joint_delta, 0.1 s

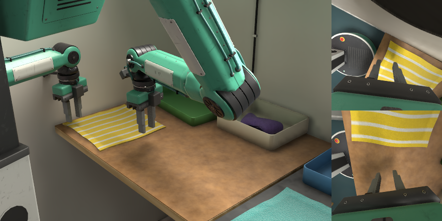R joints 28 15 -73 95 -149 89 -19, 402 5 79, 1 -1 -100, 100 -1 1, 34. L joints -13 12 -4 106 11 -91 99, 374 293 49, 1 -1 -100, 100 4 1, 34. Torso joints 822. Base. Camera -484 -729 639, 73 55 -41, 59 -81 -2

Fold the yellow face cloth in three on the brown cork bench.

R499463434499489496553500 L500500500499500500500500 B500500500
